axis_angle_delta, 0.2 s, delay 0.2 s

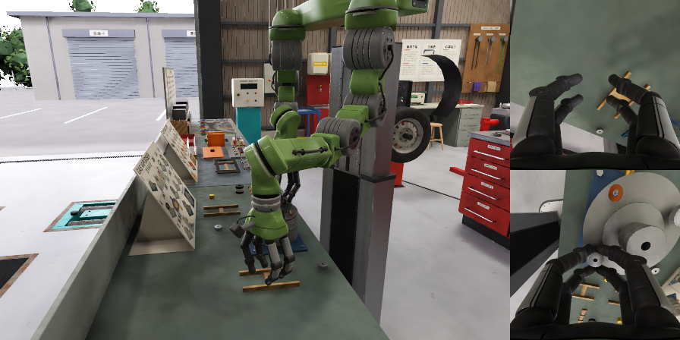R 255 46 122, 1 0 -100, 100 -6 1, 2, tips 18 -8 148, 18 10 147, -18 8 147, -18 -8 147. L 514 354 100, -1 0 -100, 18 -98 0, 37, tips 19 27 146, 18 -26 147, -18 -26 147, -18 27 146. Base. Camera 863 918 519, -48 -83 -28, -87 50 -1

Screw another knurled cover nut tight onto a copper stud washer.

right position: 0.1 0.1 -0.1; rotation: -0.10 0.26 -0.96 2.4; gripper: 0.0; thumb: 0.0 1.4 -0.8; index: 0.0 -2.0 -0.9; middle: 0.0 -1.9 -1.1; ring: 0.0 1.9 -1.0
left position: 0.1 0.1 -0.1; gripper: 3.8; thumb: 0.0 0.0 0.0; index: 0.0 -0.1 0.0; middle: 0.0 0.0 0.0; ring: 0.0 0.0 0.0
base: 0.0 0.0 0.0
